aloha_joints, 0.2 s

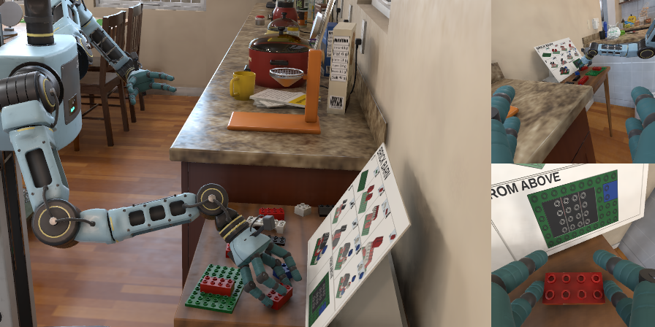R joints 13 32 -6 92 -2 -65 136, 594 -455 36, 63 -44 -64, -58 -82 0, 44, tips 18 -33 130, 19 28 130, -19 39 131, -19 -38 131. L joints 30 128 -80 120 23 79 117, 283 339 242, 42 -91 -7, -89 -40 -21, 112, tips 19 66 131, 19 -66 131, -19 -66 131, -19 66 131. Torso joints 632. Base. Camera 432 -1496 682, 7 94 -35, 100 -7 3
[0.528, 2.228, -1.402, 2.087, 0.396, 1.376, 2.042, 1.00, 0.019, 0.066, 0.131, 0.019, -0.066, 0.131, -0.019, -0.066, 0.131, -0.019, 0.066, 0.131, 0.235, 0.552, -0.110, 1.609, -0.028, -1.128, 2.378, 0.40, 0.018, -0.033, 0.130, 0.019, 0.028, 0.130, -0.019, 0.039, 0.131, -0.019, -0.038, 0.131, 0.632, 0.000, 0.000, 0.000]

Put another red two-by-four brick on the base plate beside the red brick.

[0.528, 2.228, -1.402, 2.087, 0.396, 1.376, 2.042, 1.00, 0.019, 0.066, 0.131, 0.019, -0.066, 0.131, -0.019, -0.066, 0.131, -0.019, 0.066, 0.131, 0.250, 0.564, -0.096, 1.651, -0.004, -1.181, 2.354, 0.52, 0.018, -0.037, 0.131, 0.019, 0.037, 0.131, -0.019, 0.035, 0.131, -0.019, -0.037, 0.131, 0.632, 0.000, 0.000, 0.000]
